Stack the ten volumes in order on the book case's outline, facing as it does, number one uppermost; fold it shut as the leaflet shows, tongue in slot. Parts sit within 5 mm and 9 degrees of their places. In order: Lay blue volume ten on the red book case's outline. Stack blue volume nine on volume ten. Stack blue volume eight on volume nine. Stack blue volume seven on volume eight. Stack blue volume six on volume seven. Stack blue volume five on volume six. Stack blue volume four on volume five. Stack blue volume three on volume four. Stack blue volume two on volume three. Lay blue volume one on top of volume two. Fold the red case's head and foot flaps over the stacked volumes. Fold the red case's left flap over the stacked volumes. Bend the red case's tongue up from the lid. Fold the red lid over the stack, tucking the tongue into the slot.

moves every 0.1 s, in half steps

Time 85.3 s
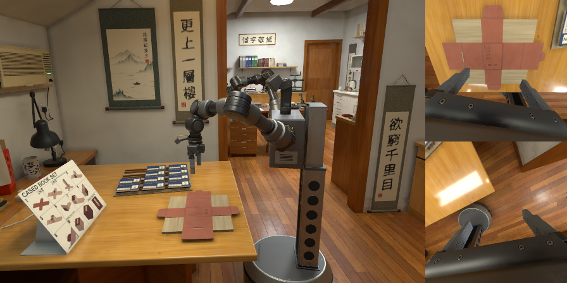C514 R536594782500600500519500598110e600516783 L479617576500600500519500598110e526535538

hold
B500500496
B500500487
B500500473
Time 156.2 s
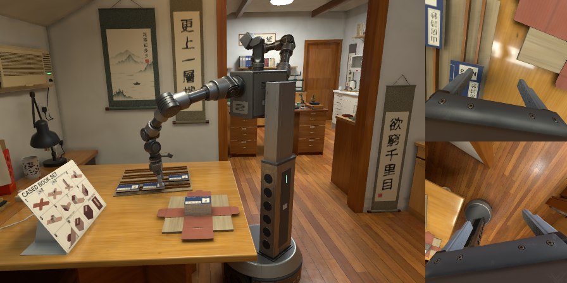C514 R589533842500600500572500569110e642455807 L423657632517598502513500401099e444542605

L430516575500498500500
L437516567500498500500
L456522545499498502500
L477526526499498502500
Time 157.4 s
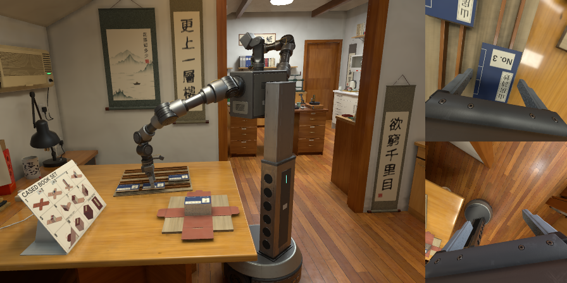C514 R589533842500600500572500569110e642455806 L409666647517599502515500401099e438555624

L500524500
L499514502
L500506500
hold
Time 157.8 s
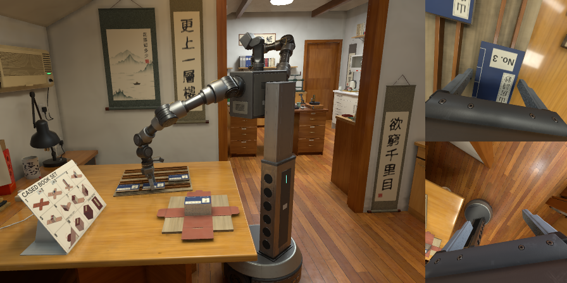C514 R589533842500600500572500569110e642455806 L409668647517599502515500401099e438558626

hold
hold
L500500500500502500483
hold
hold
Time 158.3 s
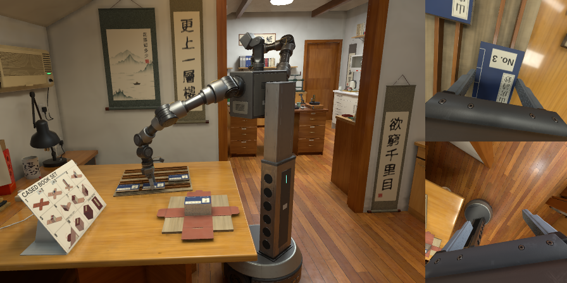C514 R589533842500600500572500569110e642455806 L409668647517599502514500401085e438558626

hold
L501488498
L502470497500498500500
L517458480
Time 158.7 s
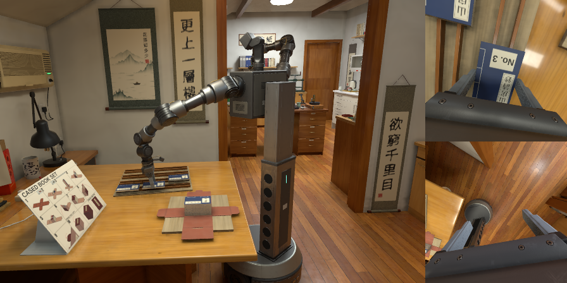C514 R589533842500600500572500569110e642455806 L409666647517599502515500401085e438556624

L543460454500502500500
L565466429500504500500
L575472420500504500500
L576474418501504498500
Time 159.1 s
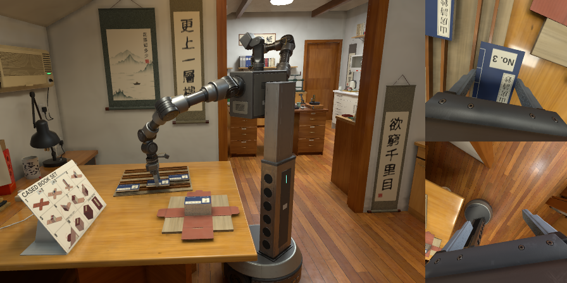C514 R589533842500600500572500569110e642455807 L421659634516599501513499401085e443545607

L576476418501504498500
L578476419500504500500
L578476419500504500500
L579474417500504500500
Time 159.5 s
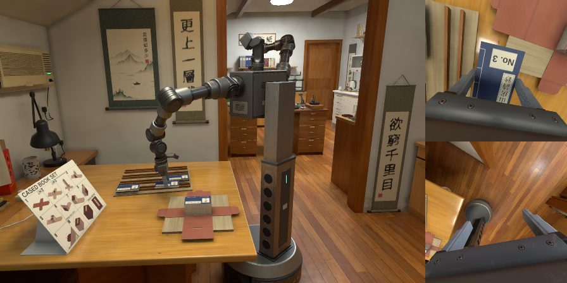C514 R589533842500600500572500569110e642455806 L435654620516599501510499401085e450532595

L576476418501504498500
L576478418501506498500
L576480418
L576486418500504500500
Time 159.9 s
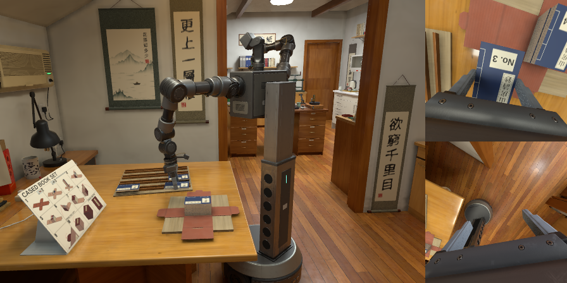C514 R589533842500600500572500569110e642455806 L453649601517599501507500400085e455520589

L579494417e519474484
L579502417500502500500e511490490
L579508417500502500500e507504493
L575510420e497516501
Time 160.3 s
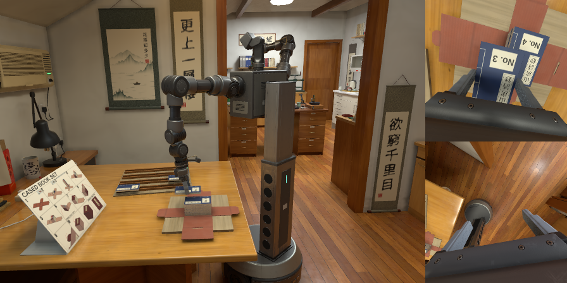C514 R589533842500600500572500569110e642455807 L469649584517599500505500400085e457517587

L567516429500502500500e497532501
L554518444
L528524470
L510520487
